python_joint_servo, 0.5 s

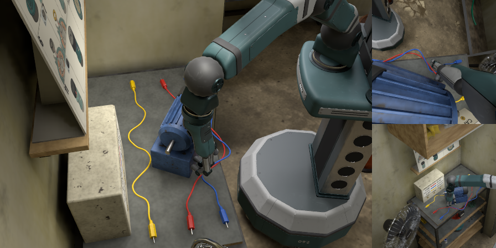R joints -50 43 59 69 -94, 492 468 78, 57 -26 -78, -59 54 -61, 0, tips 64 96 80, 25 85 105, 8 97 109. Torso joints 480. Base. Camera 427 1020 781, 7 -67 -74, -99 -10 0
arm.servo_j([-0.876, 0.751, 1.024, 1.209, -1.643])
arm.gripper.move(0.000)
arm.move_thumb(0.064, 0.096, 0.080)
arm.move_index(0.025, 0.085, 0.105)
arm.move_middle(0.008, 0.097, 0.109)
torso.move(0.480)
base.move(0.000, 0.000, 0.000)

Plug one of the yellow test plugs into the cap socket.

arm.servo_j([-0.810, 0.837, 0.873, 1.266, -1.492])
arm.move_thumb(0.064, 0.096, 0.079)
arm.move_index(0.022, 0.076, 0.105)
arm.move_middle(0.004, 0.069, 0.109)
